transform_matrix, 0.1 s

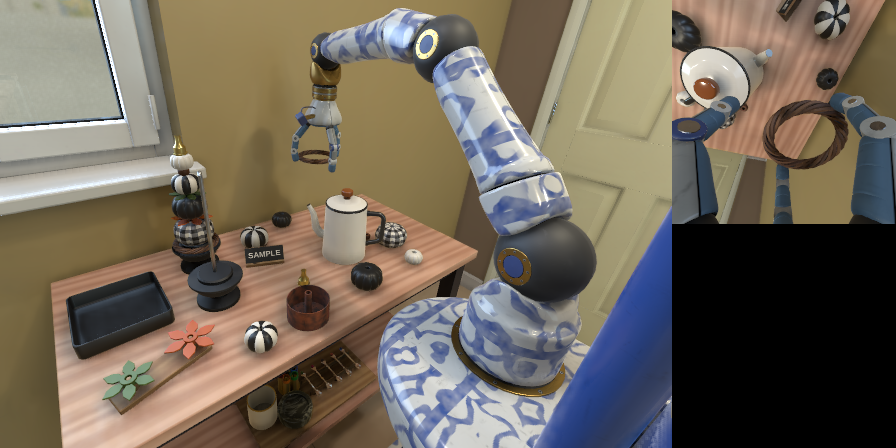R 638 -66 1000, 5 0 -100, 98 -19 5, 115, tips 0 -63 148, 59 31 147, -59 32 147. Base. Camera -49 442 1258, 68 -56 -47, -62 -78 4
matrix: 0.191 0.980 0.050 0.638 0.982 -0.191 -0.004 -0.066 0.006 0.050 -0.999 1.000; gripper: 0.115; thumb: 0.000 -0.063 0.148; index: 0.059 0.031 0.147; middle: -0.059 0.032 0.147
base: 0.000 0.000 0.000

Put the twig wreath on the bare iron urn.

matrix: 0.082 0.996 0.045 0.625 0.997 -0.083 0.001 -0.021 0.005 0.045 -0.999 1.027; gripper: 0.100; thumb: 0.000 -0.064 0.148; index: 0.053 0.030 0.148; middle: -0.053 0.030 0.148
